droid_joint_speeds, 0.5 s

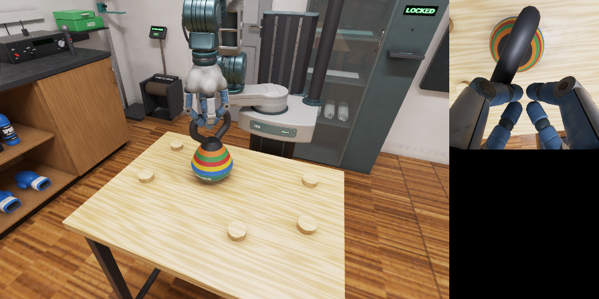R joints 62 -71 -1 110 0 71 -27, 446 -93 235, -1 0 -100, 80 61 -1, 14, tips 0 -15 157, 17 0 157, 0 18 158, -17 0 157. Torso joints 582. Base. Camera 982 179 558, -76 -31 -58, -38 92 0

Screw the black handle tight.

[0.15, 0.06, -0.02, 0.02, 0.01, -0.01, -0.60, 0.91, 0.000, 0.000, 0.000, 0.000, 0.000, 0.000, 0.000, 0.000, 0.000, 0.002, 0.000, -0.001, 0.000, 0.000, 0.000, -0.002]
